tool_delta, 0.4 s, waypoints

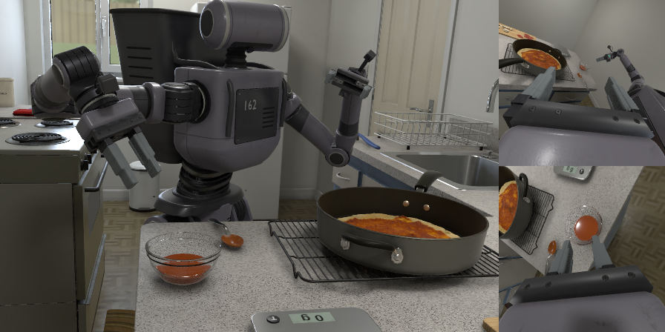R -167 203 782, 57 79 -24, -65 25 -72, 38. L 268 76 1354, -32 7 -95, -90 -34 28, 94. Camera 1280, 1 23 97, 100 -5 0

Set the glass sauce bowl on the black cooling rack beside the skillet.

R509557567488491525500 L500500500
